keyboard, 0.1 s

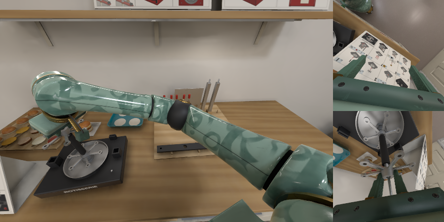R -348 280 253, -60 77 22, -35 0 -94, 25. L -707 184 51, 0 100 0, -92 0 -39, 110. Base. Head -23 39. Camera 1429, 0 63 78, 100 0 0

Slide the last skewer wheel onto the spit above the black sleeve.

R> f3 j1 x25
